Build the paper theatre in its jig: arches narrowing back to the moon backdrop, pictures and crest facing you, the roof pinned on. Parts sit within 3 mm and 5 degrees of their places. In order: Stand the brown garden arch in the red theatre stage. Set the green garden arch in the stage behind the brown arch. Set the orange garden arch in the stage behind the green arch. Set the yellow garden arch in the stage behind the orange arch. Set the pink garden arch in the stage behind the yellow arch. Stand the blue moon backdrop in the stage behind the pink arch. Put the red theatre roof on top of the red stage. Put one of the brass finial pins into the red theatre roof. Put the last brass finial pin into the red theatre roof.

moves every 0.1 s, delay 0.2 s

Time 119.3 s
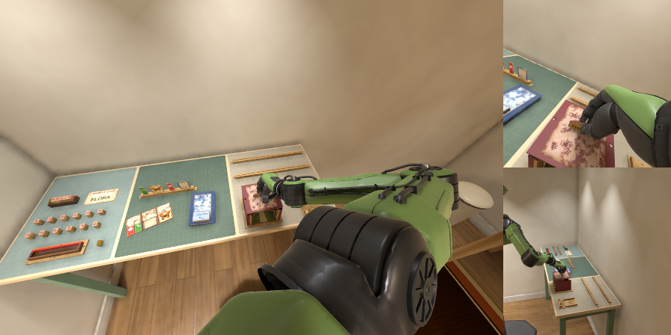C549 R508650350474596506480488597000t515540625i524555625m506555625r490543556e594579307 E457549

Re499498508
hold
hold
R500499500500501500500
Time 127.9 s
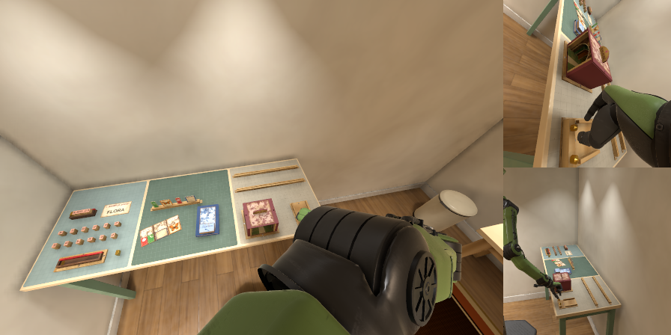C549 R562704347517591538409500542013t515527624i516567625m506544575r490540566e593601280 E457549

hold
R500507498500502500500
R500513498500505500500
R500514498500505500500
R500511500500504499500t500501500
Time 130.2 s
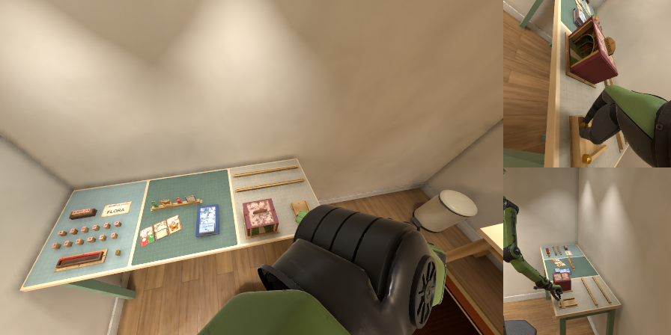C549 R562710346521590537413500549000t515536624i516559625m507544569r490540560e589607278 E457549

R500497499500499501500
R501494499500498501500m500500497
R501490499500496500500r500501499
R500486499500494500500
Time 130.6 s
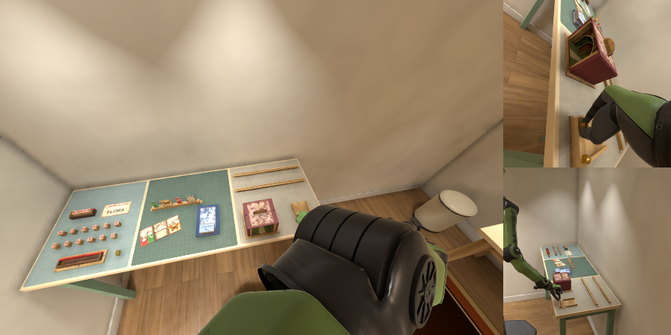C549 R562710346520591537412500548000t515536624i516558625m507544566r490541557e589607278 E457549

R498484501500493500500t502516494m500501498r500501499
R490487507502495499500
R479491513504497499500
R469491517505498499500
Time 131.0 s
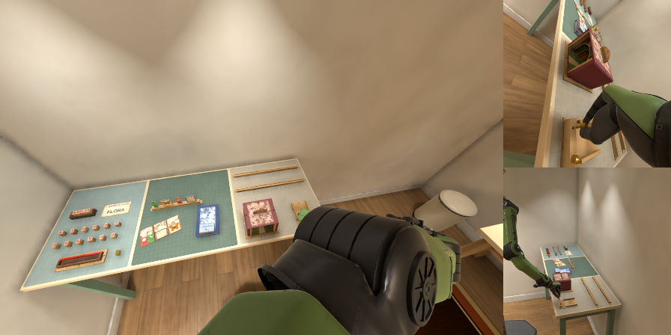C549 R561704347517590539409500540001t515536624i516558625m507545563r490542556e593602280 E457549

R462487518506498498500
R459481516506497498500
R458476512505495498500
R459472504505494497500
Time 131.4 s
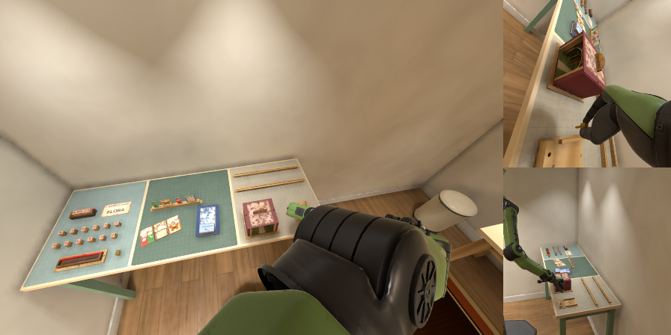C549 R548699354518587546407499537001t515536624i516558625m507545562r490542556e591604282 E457549

R459470497504493497500
R461471489503494498500
R461474483
R459481479499502503500
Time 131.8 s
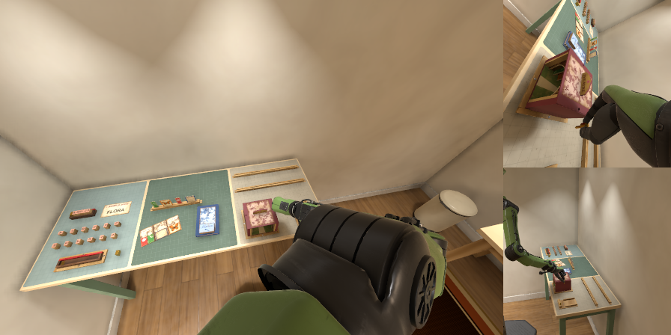C549 R530687355517583553404501529001t515536624i516558625m507545562r490542556e590604283 E457549

R456488479498506506500
R453495483497509507500t503516494i502485494r500501500
R451500489495511507500
R455506497493512504500
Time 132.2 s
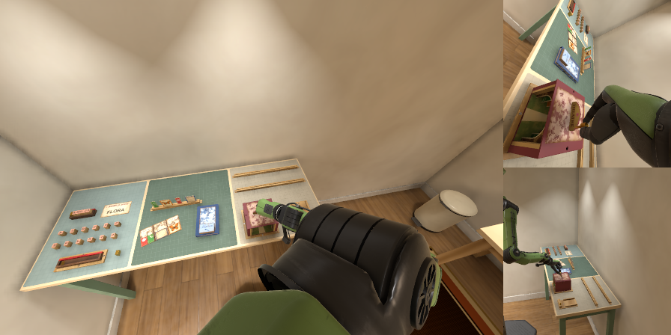C549 R512680346515584551406497533001t515536624i516558625m507545562r490542556e586611277 E457549

R462509503493510501500
R473509505494506499500
R483507505495504499500
R492505503497502499500
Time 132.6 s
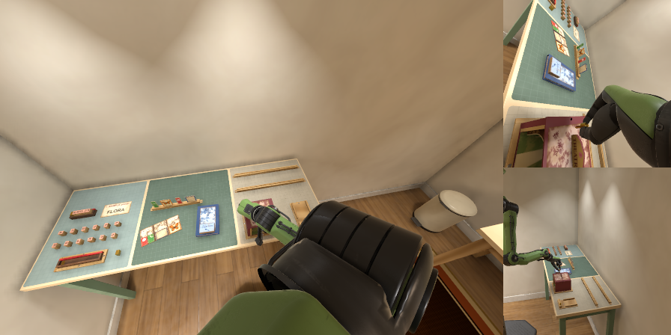C549 R495683345518589541412496547001t515536624i516558625m507545562r490543556e566626269 E457549

R496502501
R498501499499500500500
hold
hold
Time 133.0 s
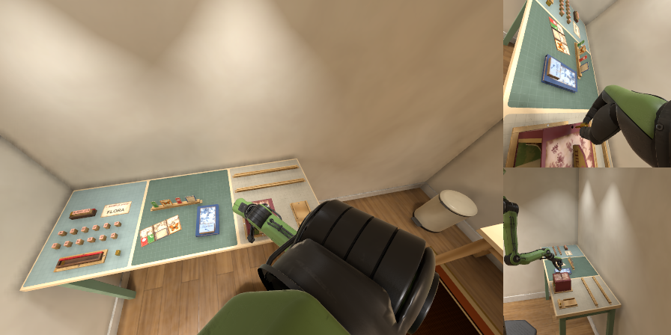C549 R491685346521590537413499550001t515536624i516558625m507545562r490543556e557630270 E457549

R500500501500500500500
hold
R500499500
hold
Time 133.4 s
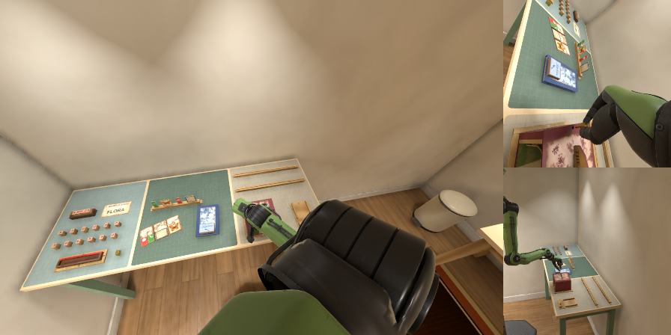C549 R491685346521591537413500550001t515536624i516558625m507545562r490543556e557630270 E457549

hold
R500502499
R500503498
R500503499499501500500
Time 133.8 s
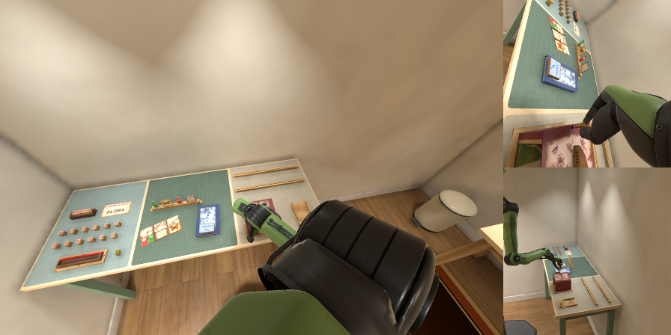C549 R491685346521591537413500550001t515536624i516558625m507545562r490543556e557630270 E457549

R500503500
R500503501
R499503502
R499502501
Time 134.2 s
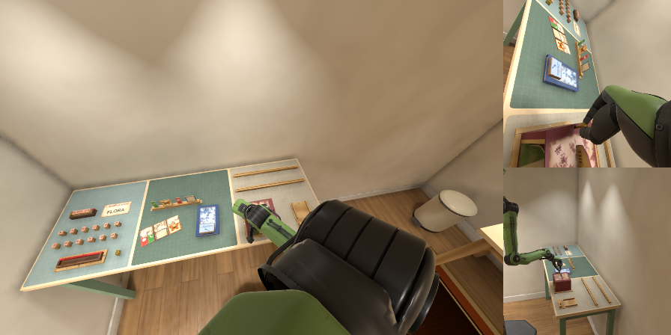C549 R491686346521591536414500551001t515536624i516558625m507545562r490543556e557630270 E457549

R500501500
R500501500
R500500501
R500500501
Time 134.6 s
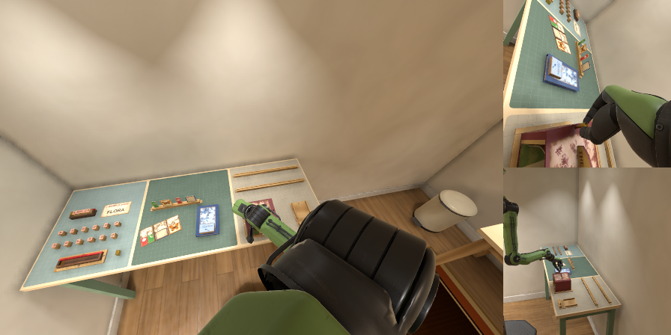C549 R491687346521591536414500551001t515536624i516558625m507545562r490543556e556630270 E457549

R500500501
hold
hold
R500501500
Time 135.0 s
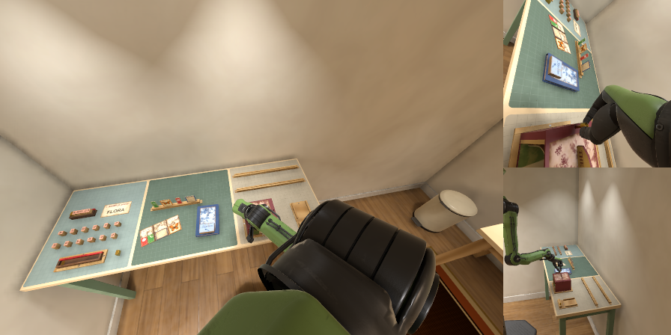C549 R491687347521591536414500551001t515536624i516558625m507545562r490543556e556631270 E457549

hold
R500502500
R500502500
hold
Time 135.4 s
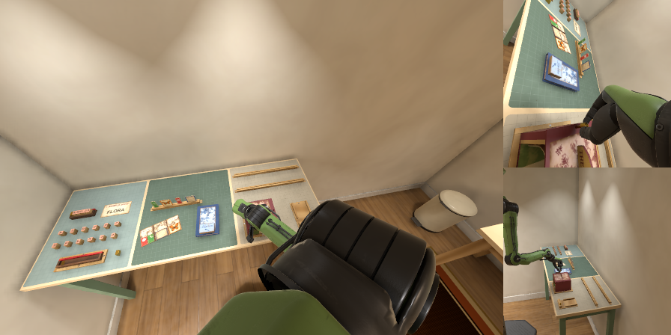C549 R491687347521591536414500551001t515536624i516558625m507545562r490543556e556631270 E457549

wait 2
R500501500
R500503500
R500505500
R500505500
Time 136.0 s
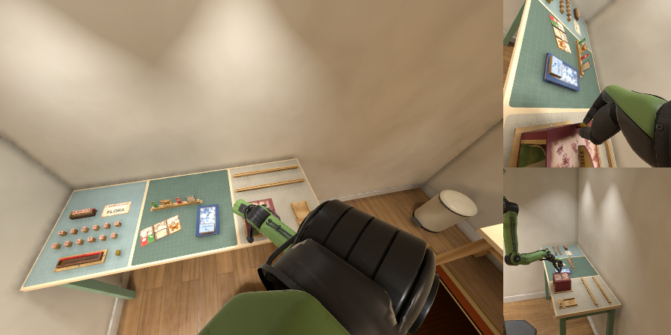C549 R491688347521591536414500551001t515536624i516558625m507545562r490543556e556631270 E457549

R500503499
R500502499500499500500
hold
hold
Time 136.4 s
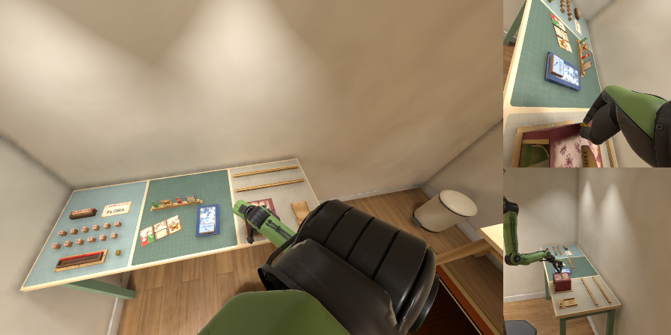C549 R491690347521591536414500551001t515536624i516558625m507545562r490543556e555631270 E457549

hold
Rt501508498i501492498
Rt501500500i500499500
Rt500498500i500501500
Rt500497500i500502500
